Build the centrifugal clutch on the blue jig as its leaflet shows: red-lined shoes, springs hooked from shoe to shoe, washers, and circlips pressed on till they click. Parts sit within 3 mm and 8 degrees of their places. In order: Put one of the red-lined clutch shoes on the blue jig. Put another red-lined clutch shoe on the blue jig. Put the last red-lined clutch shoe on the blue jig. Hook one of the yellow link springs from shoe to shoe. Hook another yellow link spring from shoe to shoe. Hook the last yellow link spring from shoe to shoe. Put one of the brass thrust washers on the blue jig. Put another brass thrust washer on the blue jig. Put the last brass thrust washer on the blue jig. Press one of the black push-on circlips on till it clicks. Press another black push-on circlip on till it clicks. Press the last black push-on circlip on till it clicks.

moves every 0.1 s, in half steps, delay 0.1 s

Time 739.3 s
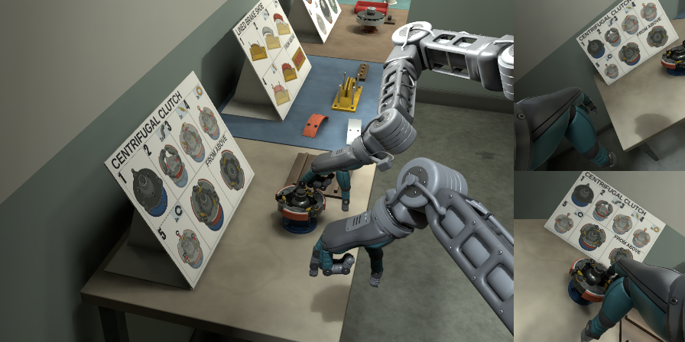C533 R534685511485599498404486523066t515493624i516604624m507543574r490540566e596627593 L533658423500600500597500477056t515502624i515405626m506457574r490460566e593619334

R500500506i495504498
R502500504
R504498506i496503498
R504498506i496501499
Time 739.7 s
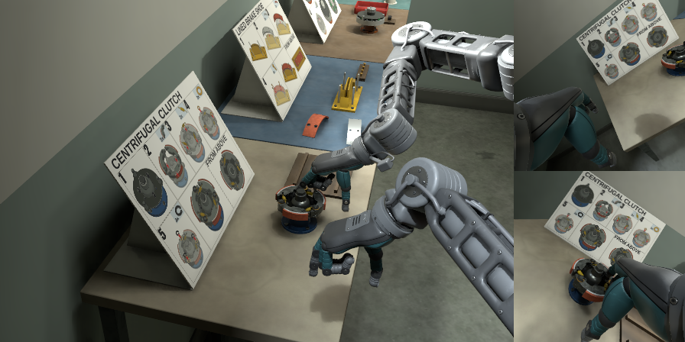C533 R534686511485599498404486523066t515493624i515605624m507543574r490540566e595627593 L533658423500600500597500477056t515502624i515405626m506457574r490460566e593619334

Ri496498500
R502500506i496496501
Ri496494501
Ri496493501
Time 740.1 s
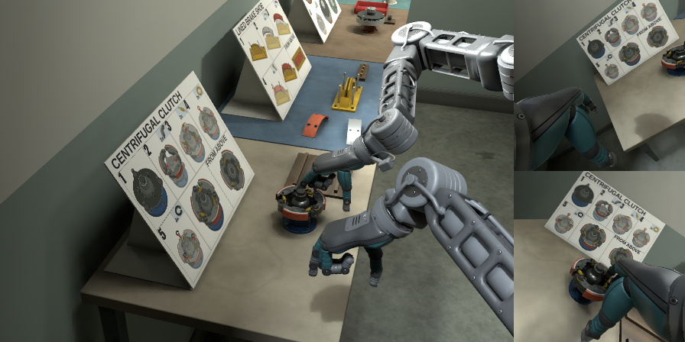C533 R535685511485599498404485523066t515493624i515604624m507543574r490540566e596627593 L533658423500600500597500477056t515502624i515405626m506456574r490460566e593619334

Ri496492502
Ri497492502
Ri497491502
Ri497491502
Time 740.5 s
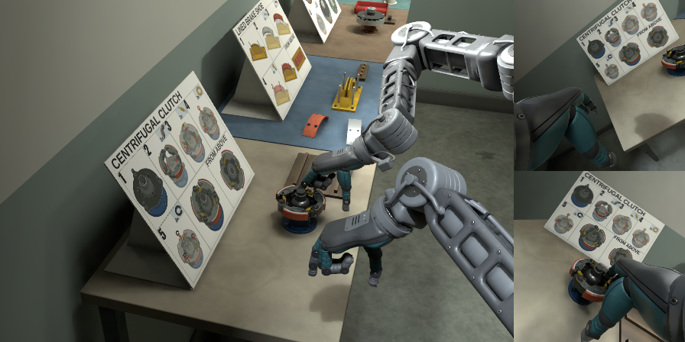C533 R534685511484599498404485524065t515493624i515601625m507543574r490540566e596627593 L533657423500600500597500477056t515502624i515405626m506457574r490460566e593619334

Ri497491502
Ri498491501
R504502502
R502502502i498492501
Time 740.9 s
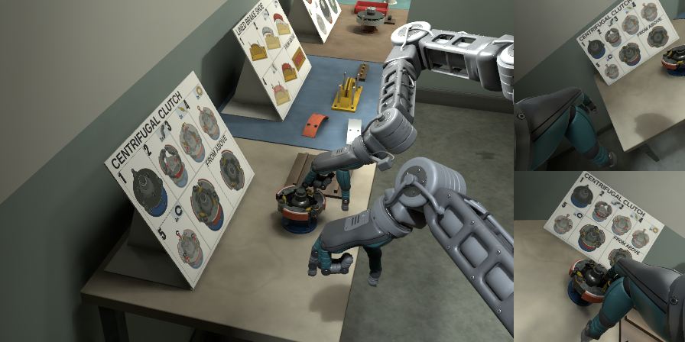C533 R534685511484599498404485524064t515492624i515599626m507543574r490540566e596627593 L533657423500600500597500477056t515502624i515405626m506457574r490460566e593619334

R500500500
R500498500
R502494500i498494501
R502490500500502500500
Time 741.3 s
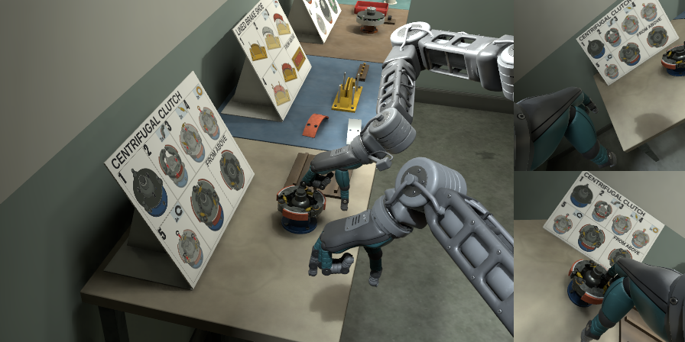C533 R533685511484599498404485524062t515492624i514595626m507543574r490540566e595627592 L533658424500600500597500477056t515502624i515405626m506457574r490460566e593619334

R504486502
R504480502
R504474504i499497500
R506472508
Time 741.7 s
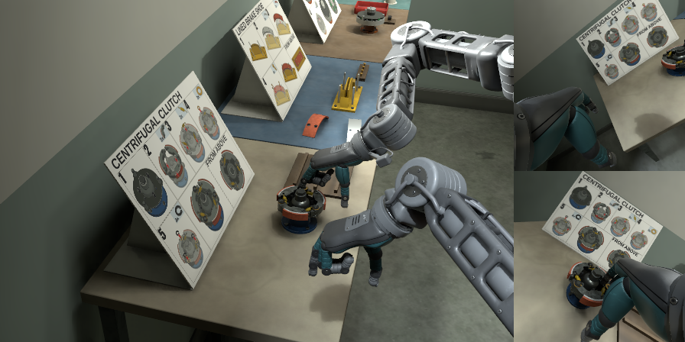C533 R533682511484599498404485524061t515492624i514594627m507543574r490540566e595627592 L533658423500600500597500477056t515502624i515405626m506457574r490460566e593619334

R506472518i500501500
R505476526i501507499
R507482534i502509499
R507488538
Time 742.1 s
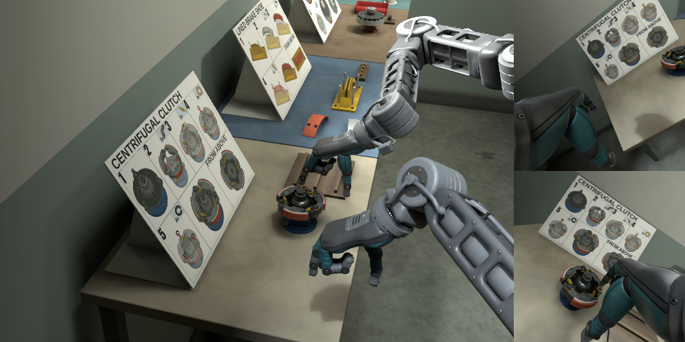C533 R534677515484599498404485525061t515492624i514594627m507543574r490540566e599624595 L533658424500600500597500477056t515502624i515405626m506456574r490460566e593619334

R505494526i501504499
hold
hold
hold
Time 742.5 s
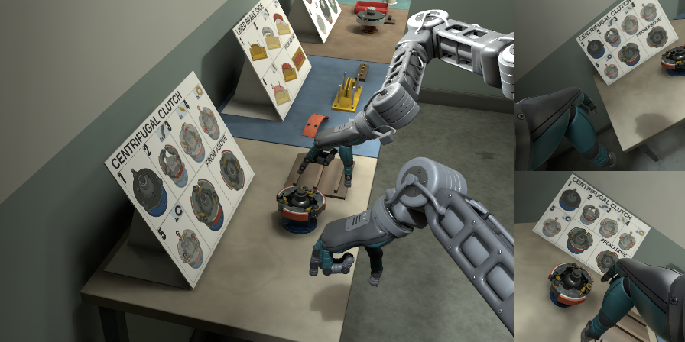C533 R535675520484599498404485525065t515492624i515601625m507543574r490540566e605621598 L533658424500600500597500477056t515502624i515405626m506457574r490460566e593619334

hold
hold
hold
R498502486498498496500
